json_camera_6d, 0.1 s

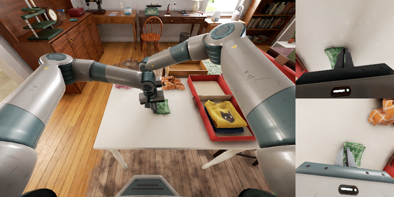R 42 11 755, 18 72 67, 98 -13 -13, 11. L 48 77 695, 19 58 79, -98 12 14, 6. Base. Head 0 48. Camera 587, 0 -67 -75
{"right": {"position": [0.042, 0.011, 0.755], "rotation": [0.007, -0.684, 0.729, 0.983, -0.130, -0.131], "gripper": 0.011}, "left": {"position": [0.048, 0.077, 0.695], "rotation": [0.012, 0.803, -0.596, -0.982, 0.121, 0.142], "gripper": 0.006}, "base": [0.000, 0.000, 0.000], "head": [-0.001, 0.838]}

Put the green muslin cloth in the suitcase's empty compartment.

{"right": {"position": [0.042, 0.012, 0.755], "rotation": [0.007, -0.690, 0.724, 0.983, -0.129, -0.132], "gripper": 0.006}, "left": {"position": [0.047, 0.078, 0.696], "rotation": [0.012, 0.801, -0.598, -0.983, 0.119, 0.139], "gripper": 0.004}, "base": [0.000, 0.000, 0.000], "head": [-0.001, 0.838]}
